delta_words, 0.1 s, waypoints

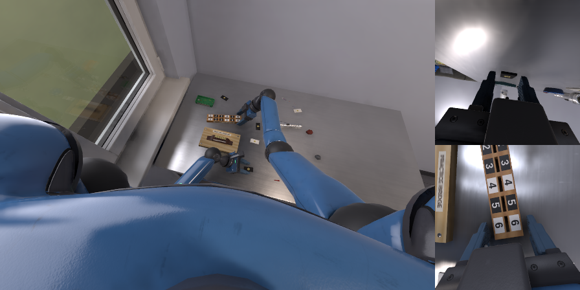R 135 747 518, -50 87 2, 5 0 100, 68. L 154 750 206, 78 61 -9, 12 0 99, 42. Base. Camera 768, 0 91 41, 100 0 0

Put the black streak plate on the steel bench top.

R right 3 up 10 near 1 tipaway 0 L left 3 up 9 tipaway 0 open 1 B500500500
